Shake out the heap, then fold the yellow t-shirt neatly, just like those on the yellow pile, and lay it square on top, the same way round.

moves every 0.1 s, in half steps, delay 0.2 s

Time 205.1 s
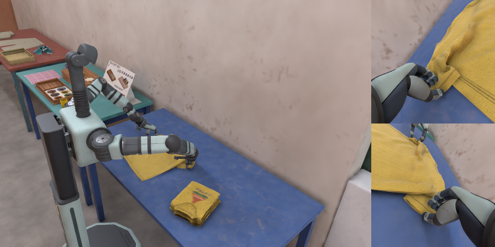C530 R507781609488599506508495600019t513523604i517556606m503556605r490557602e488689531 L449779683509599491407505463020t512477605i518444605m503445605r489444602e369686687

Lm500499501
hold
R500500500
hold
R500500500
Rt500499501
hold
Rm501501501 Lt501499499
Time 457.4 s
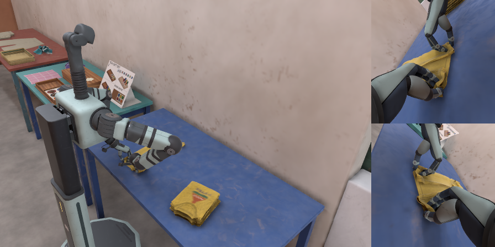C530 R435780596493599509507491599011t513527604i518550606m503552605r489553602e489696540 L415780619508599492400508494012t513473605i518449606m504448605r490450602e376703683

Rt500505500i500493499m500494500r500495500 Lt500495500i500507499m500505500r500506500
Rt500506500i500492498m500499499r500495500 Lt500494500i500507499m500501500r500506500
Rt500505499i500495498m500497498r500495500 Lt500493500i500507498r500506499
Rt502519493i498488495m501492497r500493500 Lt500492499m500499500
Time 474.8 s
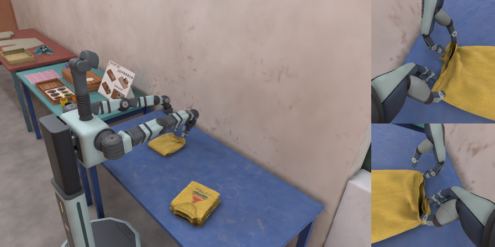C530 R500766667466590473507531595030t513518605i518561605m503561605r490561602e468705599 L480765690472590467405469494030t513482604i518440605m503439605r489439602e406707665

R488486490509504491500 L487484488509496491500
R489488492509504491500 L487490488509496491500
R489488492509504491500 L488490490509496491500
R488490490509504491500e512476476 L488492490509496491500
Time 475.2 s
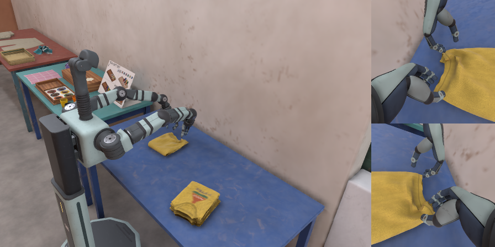C530 R499763666472594479511524596030t513518605i518561605m503561605r490561602e473690592 L479762689479594472404475489030t513482604i518440605m503439605r489439602e402690669

R485492488509504491500e513478473 L487492487509496491500
R484494486507504492500 L485492483509498491500
R481494485508504494500 L483494484507498492500
R482496487508502494500 L484496486505496493500
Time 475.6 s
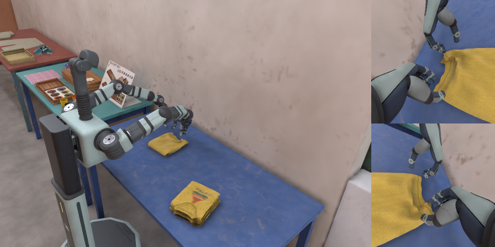C530 R497761664478597487515517597030t513518605i518561605m503561605r490561602e476682586 L477760687486597478403483485030t513482604i518440605m503439605r489439602e398680670

R486496489506502495500 L487498487506496495500
R489498492503502496500 L490498489
R492498493 L492498493501500497500
R496498496502500499500 L496498497501500497500
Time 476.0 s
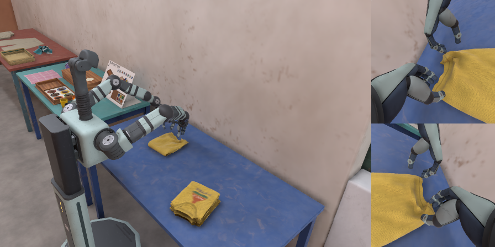C530 R494761662482598492518511598030t513518605i518561605m503561605r490561602e477677581 L475760684492598483402489482030t513482604i518440605m503439605r489439602e395674669

hold
hold
hold
hold
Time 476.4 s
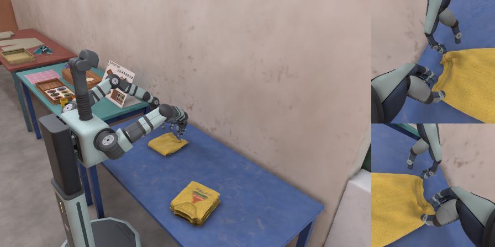C530 R493761661483598493519510598030t513518605i518561605m503561605r490561602e477676580 L474760683493598484402490482030t513482604i518440605m503439605r489439602e394673670

hold
R498500501 L500500500
hold
L500498500
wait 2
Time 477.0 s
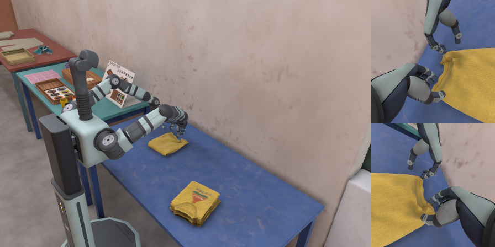C530 R493761662483598493518510598030t513518605i518561605m503561605r490561602e477676581 L474760684493598484402490482030t513482604i518440605m503439605r489439602e395673669

Rt500499500 Lt500501500i500499500m500499500r500499500
R496498496502502499500i500501500m500501500r500501500 L496498496
R494498492504502498500 L492500493501498497500
R488498486504504496500 L485498488504496494500
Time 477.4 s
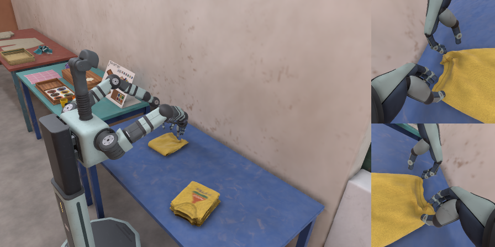C530 R493761662483598493519510598031t513518605i518561605m503561605r490561602e477676581 L475760684493598484402490482031t513482604i518439605m503439605r489439602e395673669

R483498479508506494500 L478498482506494490500
R475498472512508492500 L472498476508490489500
R472498467513510491500 L468498471509488487500
R470500463515512490500 L464498469510488484500
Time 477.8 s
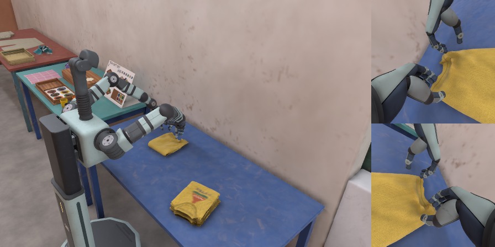C530 R490761659486599499522504597032t513517605i518562605m503562605r490562602e478673577 L471760681499599487403496478032t513483604i518439605m503438605r489438602e392669670

R468500463518514491500 L461500468512488483500
R469500464518512491500 L464500469512488483500
R469500464517512489500 L464500469512488483500
R469500466516512487500 L464502469510488484500
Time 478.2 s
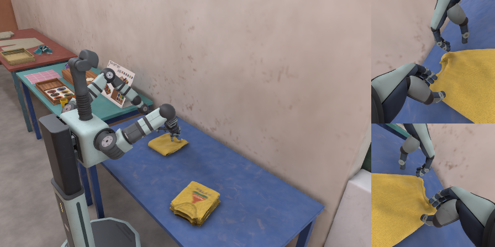C530 R484761651494599512531490595032t513517605i518562605m503562605r490562602e480669568 L464760674512599495405510469032t513483604i518439605m503438605r489438602e388663668

R469502466516512487500 L465502471512490483500
R469506466516506487500 L465506471513494482500
R472510467517502485500 L465510471516498483500
R473516469517500485500 L468516471516500483500
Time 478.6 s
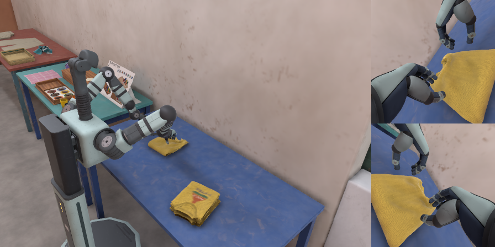C530 R478761644505597524537476590032t513517605i518562605m503562605r490562602e481668563 L458760668524597505410525464032t513483604i518439605m503438605r489438602e387660667

R471524470517500485500 L468522471516500483500
R472528471516498483500e532578484 L469526473515500486500
R475528472514500484500e533600481 L472526476515500486500
R479524477513500487500 L477524480513500487500
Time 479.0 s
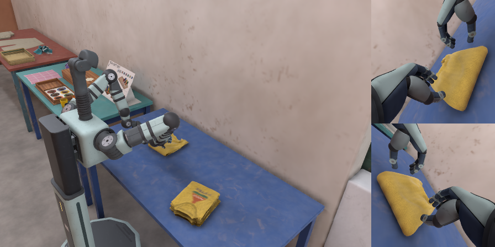C530 R473765638515592536533461586032t513517605i518562605m503562605r490562602e486676560 L451764663536592517414540467032t513483604i518439605m503438605r489438602e391664666

R486520480512500489500 L480520483511500490500
R492512488509500491500 L486512489507500492500
R495508494 L490506494
R495502498503500496500 L496502496
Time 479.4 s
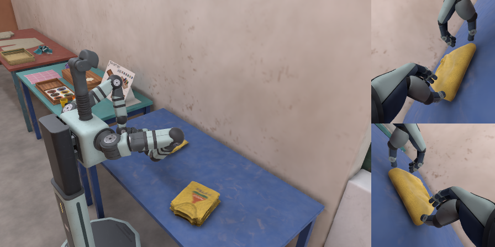C530 R469770633523587543530451582032t513517605i518562605m503562605r490562602e491696558 L447769659544587525418550471032t513483604i518439605m503438605r489438602e398672665

hold
hold
hold
hold
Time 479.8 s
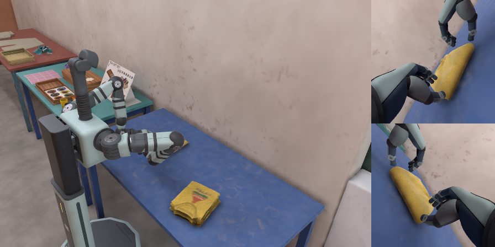C530 R469770633525586544529449581032t513517605i518562605m503562605r490562602e491701558 L446770658545586525419551471032t513483604i518439605m503438605r489438602e400674664

hold
R497502499t500504500i500496500m500497500r500496500 L497502499502500499500t500497500i500503500m500504500r500503500
R498506501502500499500t500505499i500497500m500499500 L498504501t500495500i500504500m500505500r500504500
R498510501t501518496i500490498m501495499 L496508502501500497500i500504500m500505500r500504500
R499512503503500496500t500501500i500498500m500498500 L496512502503500496500t500499500i500500501m501500500r500503500
R499514503503500496500t500506499i500495499m500497500 L498516501t501490498i500505499m500503499
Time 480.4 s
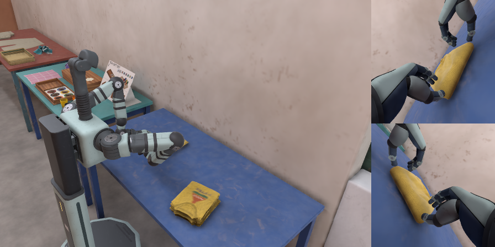C530 R469771634525586545529449581025t513522604i518559605m503560605r490559602e491702558 L446771659545585526419551472025t513480604i518442605m503442605r489441602e400674664

R499516503503500496500t499493502i500503501m500500501 L498516501504500498500t499500500i500501500m500501500
R498516501 L498514501t500498500i500503500m500501500
R498516501502500499500 L496516502501500497500t501490497i500508498m500503499r500503500
R498514501t500497500 L498514501t500501500i500501500m500501500r500502500
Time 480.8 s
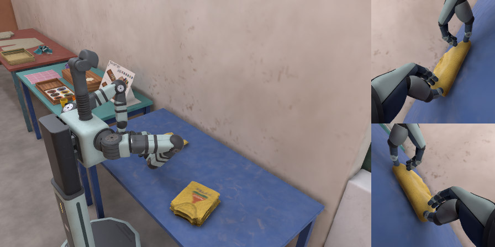C530 R470775634527584546528447580019t513525604i518555605m503558605r490558602e490707560 L446774659547584528420553473018t513475604i518444605m503444605r489443602e404678660

R497514499 L499514498t500497500i500501500m500502500r500505500
R497510499 L498510501t500498500i500501500m500502500r500505500
R497506499 L498506501t500497500i500502500m500501500
R497502499 L497502499t500499500m500501500r500503500
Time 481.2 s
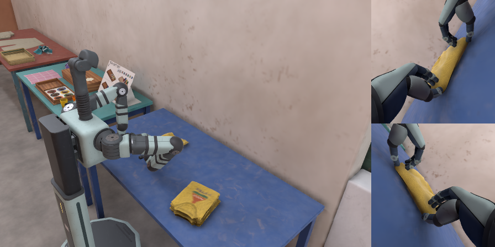C530 R470778634527584547528446580024t512521604i518557605m503558606r490558602e490711561 L446777659547584528420554473013t513472603i518447605m503446605r489447602e407681658

Lt499501500r500502500
Lt499502501r500502500
hold
Li500499500
Lt500503500i500498500m500499500r500498501
Lt500506500i500495500m500496500r500493501
Lt500507500i500494500m500494500r500491500
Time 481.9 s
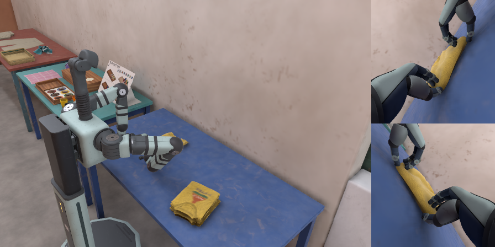C530 R470779634527584547528446580024t512521604i518557605m503558606r490558602e490711561 L446778659547584528420554473011t513472604i518448605m503447605r489452602e407682658

Lt500506500r500491500
hold
Lt500504501
L500498500t500504501
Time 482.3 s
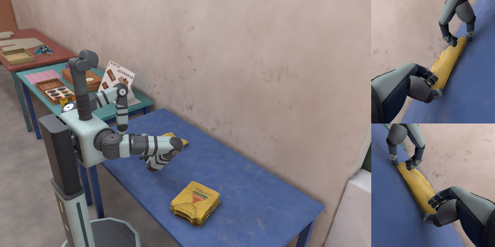C530 R470779634527584547528446580024t512521604i518557605m503558606r490558602e490711561 L446778659547584528420554473022t513477604i518443605m503442605r489443602e407682658

Lt500504501
Lt500504501
L500500500
Lt501504501
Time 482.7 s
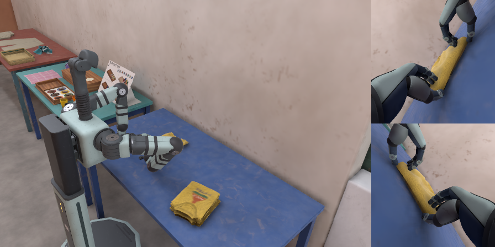C530 R470779634527584547528446580024t512521604i518557605m503558606r490558602e490711561 L447778659547584528420554473025t512479604i518442605m503441605r489441603e407682658

L500500500t501504501
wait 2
Lt501504500
Rt500501500i500498500m500498500r500498500 Lt501499500i500501500m500501500r500503500
R497500499t500505500i500495500m500494500r500495500 L498502501t500495500i500504500m500504500r500506500
Ri500495500r500495500 Lr500506500
Rt500504500i500494500m500494500r500494500 Lt500495500i500504500m500504500r500506500
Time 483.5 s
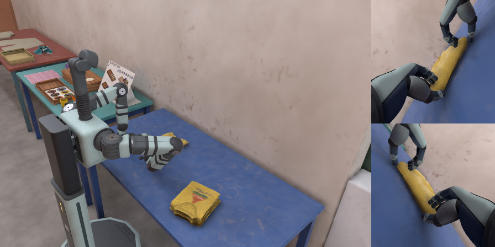C530 R470779634527584547528446580023t513521604i518556605m503557606r490557602e490711561 L447777659547584528420554473025t512479605i518442605m503442605r489442603e407681658

R497500499t500504500i500494500m500494499r500494500 Lt500495499i500504500m500504500r500506500
Rt500504500i500494499m500494499r500494500 Lt500495499i500504500m500504500r500506500
Rt500504500i500493500m500494500r500494500 L497500499t500496500i500505500m500504500r500506499
Rt500505500i500494500m500495500r500494500 Li500505500m500504500r500506499
